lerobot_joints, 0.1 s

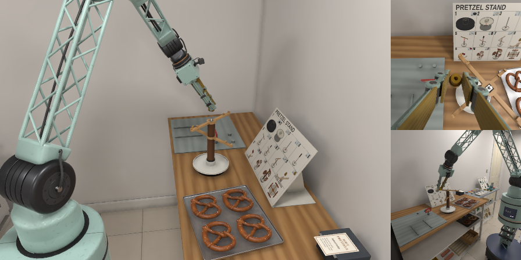R joints 33 32 105 -50 37 -74, 643 -581 310, -2 -53 -85, -99 15 -7, 31. Torso joints 155. Base. Camera -647 -336 862, 88 -11 -47, -14 -99 -2
{"j1.pos": 32.9, "j2.pos": 32.2, "j3.pos": 104.7, "j4.pos": -50.1, "j5.pos": 36.6, "j6.pos": -73.9, "grip.pos": 18, "t1.pos": 154.8, "forward.pos": 0.0, "left.pos": 0.0, "turn_left.pos": 0.0}

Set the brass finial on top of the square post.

{"j1.pos": 34.3, "j2.pos": 27.5, "j3.pos": 110.5, "j4.pos": -53.8, "j5.pos": 33.6, "j6.pos": -78.5, "grip.pos": 12, "t1.pos": 154.8, "forward.pos": 0.1, "left.pos": 0.0, "turn_left.pos": 0.0}
